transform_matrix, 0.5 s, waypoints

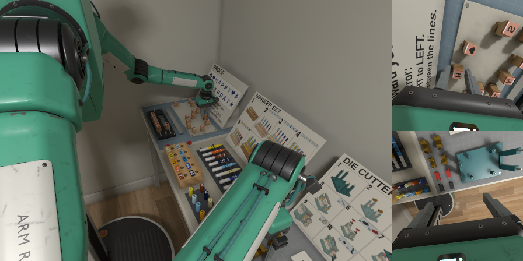R 405 -424 267, 0 0 -100, 0 -100 0, 110. L 628 412 31, 0 0 -100, -99 -10 0, 32. Base. Camera 187 -626 740, 28 76 -59, 94 -34 1
right matrix: 1.000 0.000 -0.001 0.405 0.000 -1.000 0.002 -0.424 -0.001 -0.002 -1.000 0.267; gripper: 0.110
left matrix: 0.101 -0.995 -0.005 0.628 -0.995 -0.101 0.000 0.412 0.000 0.005 -1.000 0.031; gripper: 0.032
base: 0.000 0.000 0.000

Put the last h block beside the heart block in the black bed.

right matrix: 1.000 0.000 0.000 0.405 0.000 -1.000 0.002 -0.424 0.000 -0.002 -1.000 0.267
left matrix: 0.101 -0.995 -0.004 0.629 -0.995 -0.101 0.001 0.412 -0.001 0.004 -1.000 0.029; gripper: 0.005
